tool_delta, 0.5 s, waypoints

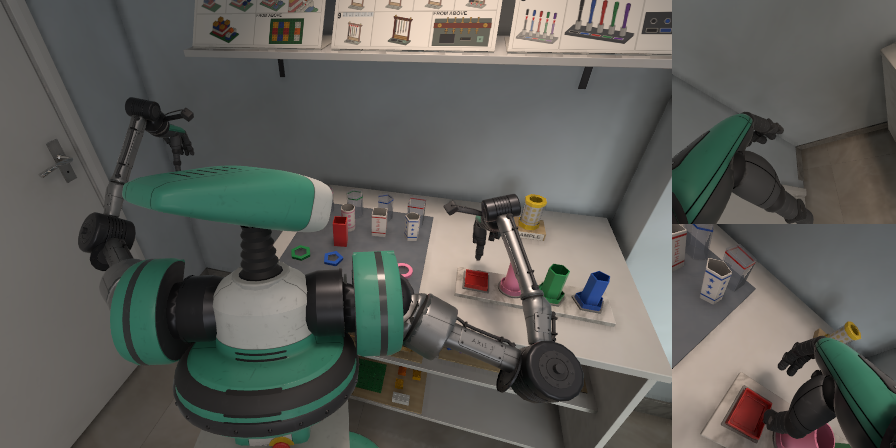R 348 658 769, 1 100 -1, 30 1 96, 53, tips 15 13 124, 23 81 126, 6 81 125, -10 40 66, -22 39 59. L -491 497 1043, 0 100 0, 1 0 -100, 96, tips 15 12 123, 21 -106 124, 4 -106 125, -13 -107 122, -28 -104 102. Base. Camera 784, -3 59 81, 100 5 0

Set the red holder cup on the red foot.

R692534490500501493501t500500500i500500500m500500500r500500499l500500500 L500500500 B500500500
